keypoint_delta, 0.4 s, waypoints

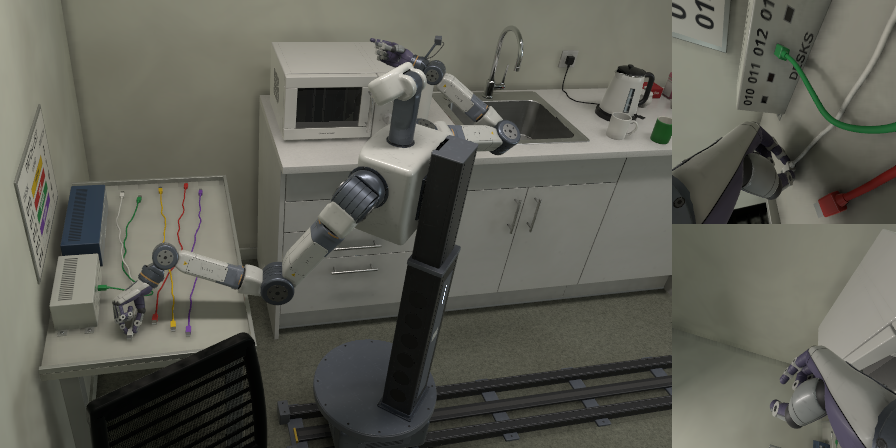R 196 730 2118, -88 -37 -31, -37 12 92, 14, tips 15 26 125, 16 67 125, 6 44 75, -10 40 66, -21 39 59. L -459 1288 1273, 11 84 -54, 98 -1 20, 1, tips 14 -35 124, 16 -58 125, 7 -44 70, -10 -40 62, -21 -40 56. Base. Camera 1303, 5 57 82, 100 -8 0

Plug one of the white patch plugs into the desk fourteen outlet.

R500500500498500505501499496t500500500i500500500m500499500r501500500l500500501 L506465506481502496489502501t505477491i504522490m500500495r500499496l500500497 B500500500
